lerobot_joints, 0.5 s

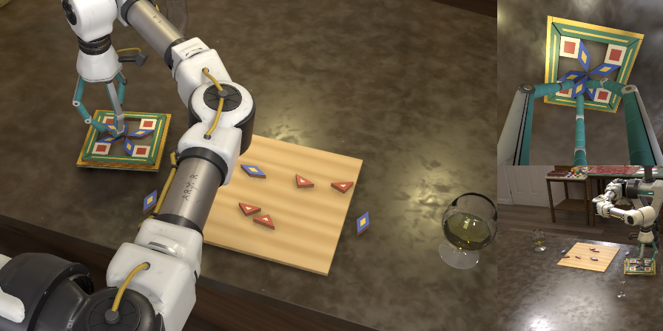R joints 103 -3 -84 58 -91 96 62, 606 172 860, 0 0 -100, -100 3 0, 23, tips 0 -19 200, 16 9 200, -15 8 200. Torso joints 212. Base. Camera -238 -502 1820, 64 28 -72, 40 -92 0
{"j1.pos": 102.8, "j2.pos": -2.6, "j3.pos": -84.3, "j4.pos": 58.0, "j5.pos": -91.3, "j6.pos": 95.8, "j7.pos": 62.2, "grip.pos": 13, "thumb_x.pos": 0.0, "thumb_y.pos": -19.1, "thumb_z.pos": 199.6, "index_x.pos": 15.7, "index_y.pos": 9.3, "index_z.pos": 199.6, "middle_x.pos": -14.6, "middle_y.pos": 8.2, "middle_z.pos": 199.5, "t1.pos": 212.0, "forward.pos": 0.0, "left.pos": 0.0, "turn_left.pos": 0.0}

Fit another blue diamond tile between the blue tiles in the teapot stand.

{"j1.pos": 102.6, "j2.pos": -2.5, "j3.pos": -84.4, "j4.pos": 58.1, "j5.pos": -91.4, "j6.pos": 95.6, "j7.pos": 62.2, "grip.pos": 11, "thumb_x.pos": 0.0, "thumb_y.pos": -18.6, "thumb_z.pos": 199.1, "index_x.pos": 15.2, "index_y.pos": 8.3, "index_z.pos": 199.6, "middle_x.pos": -14.1, "middle_y.pos": 7.7, "middle_z.pos": 199.6, "t1.pos": 212.0, "forward.pos": -0.1, "left.pos": 0.0, "turn_left.pos": 0.0}
